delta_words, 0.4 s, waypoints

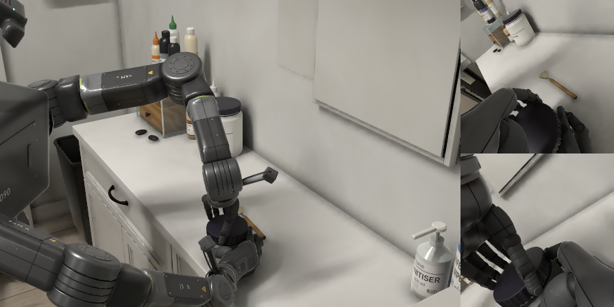R -9 764 1128, -30 21 93, 94 -11 33, 96, tips 14 -14 122, 24 102 126, 5 99 126, -13 97 122, -28 104 102. L -3 727 1123, 11 99 3, 17 1 -98, 81, tips -16 -4 119, 32 -96 125, 13 -104 124, -10 -103 121, -28 -91 108. Camera 811, 0 43 90, 100 1 0

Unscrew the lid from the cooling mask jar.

R right 3 down 3 away 1 cw 4 close 11t504560498i496473503m500485499r500495501l500499501 L left 3 down 6 tipnear 1 ccw 4 close 16t528452501i489534498m491526499r498510502l501504501
